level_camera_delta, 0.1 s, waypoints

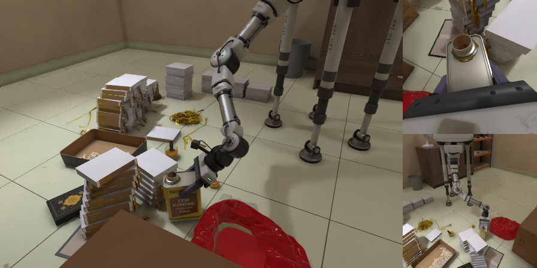R -74 588 652, -75 65 -7, -9 0 100, 71. Camera 720, -1 51 86, 100 2 0

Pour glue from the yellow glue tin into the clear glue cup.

R498508500500499501490
